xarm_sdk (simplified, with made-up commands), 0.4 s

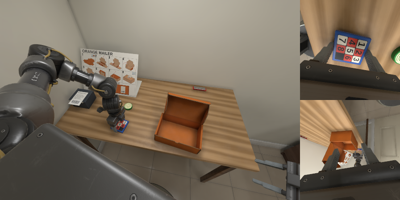R 385 -274 176, 18 71 -68, -96 -1 -27, 60. L 377 375 16, -1 0 -100, 100 10 -1, 83. Base. Head 27 49. Camera 119 35 689, 58 29 -76, 45 -89 0
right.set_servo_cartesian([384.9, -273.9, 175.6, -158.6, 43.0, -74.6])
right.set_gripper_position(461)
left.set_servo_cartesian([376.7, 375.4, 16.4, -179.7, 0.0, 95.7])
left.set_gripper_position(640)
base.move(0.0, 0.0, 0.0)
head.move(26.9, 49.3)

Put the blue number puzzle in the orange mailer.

right.set_servo_cartesian([384.7, -273.8, 175.8, -158.6, 43.0, -74.6])
left.set_servo_cartesian([376.7, 375.5, 50.2, -179.6, 0.1, 95.7])
left.set_gripper_position(559)
